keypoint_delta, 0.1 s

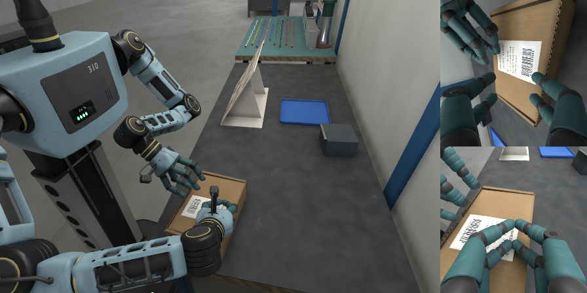R -30 535 412, 13 56 82, 99 0 -15, 0, tips 19 -5 130, 19 8 130, -19 3 131, -19 -9 131. L -113 515 483, 66 71 -24, -67 71 24, 51, tips 19 34 131, 19 -34 131, -19 -34 131, -19 34 131. Base. Camera 1435, -4 62 79, 100 6 0

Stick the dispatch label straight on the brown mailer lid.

R497503501496499501505499499t500502499i500496498m500496498r500506498 L534502552497502501502496497t500500500i500500500m500500500r500500500 B500500500
